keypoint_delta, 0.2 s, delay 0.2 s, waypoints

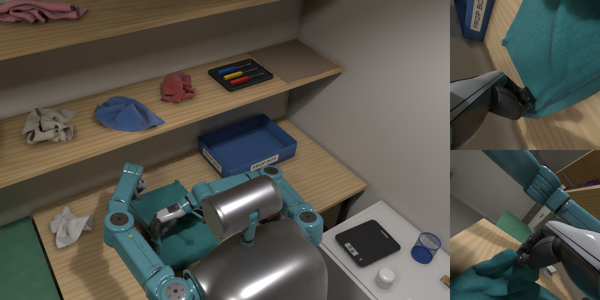R -197 1193 913, -42 87 -26, -82 -48 -31, 0, tips 16 39 125, 22 51 126, 4 48 126. L -348 1259 1158, -58 82 1, -53 -37 -76, 0, tips 11 -41 124, 21 -45 124, 9 -53 127. Base. Camera 1311, 3 65 76, 100 -4 0

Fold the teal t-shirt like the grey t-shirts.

R536524524491496493485488491t504537481i496475487m502487492 L516510510489491492487493492t508466482i498517490m496515492 B500500500
